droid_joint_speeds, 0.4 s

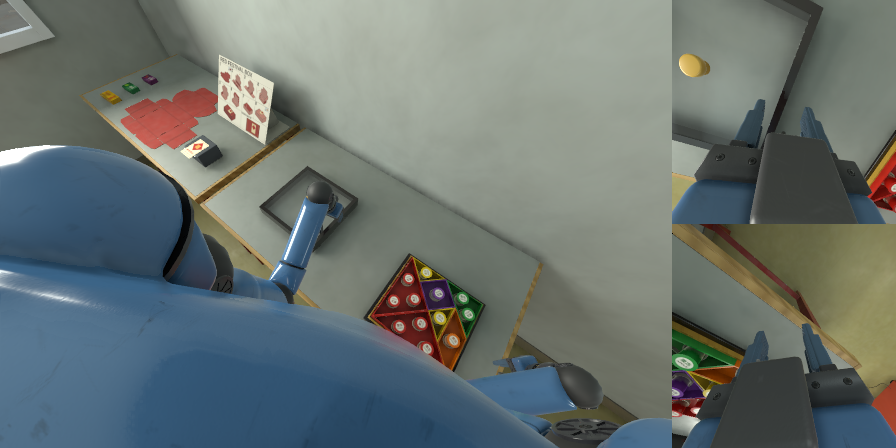R joints 56 -11 114 0 -103 0, 240 -452 57, 0 0 -100, -83 -56 0, 50. L joints 3 1 111 3 -94 -6, 501 227 114, 31 -3 -95, -7 -100 1, 53. Torso joints 722. Base. Camera 90 27 850, 45 20 -87, 41 -91 0

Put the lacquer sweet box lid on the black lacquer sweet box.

[0.00, 0.00, 0.00, 0.00, 0.00, 0.00, 0.46, 0.45, 0.48, -0.61, -0.16, -0.07, 0.63, 0.44, 0.000, 0.000, 0.000, 0.000]
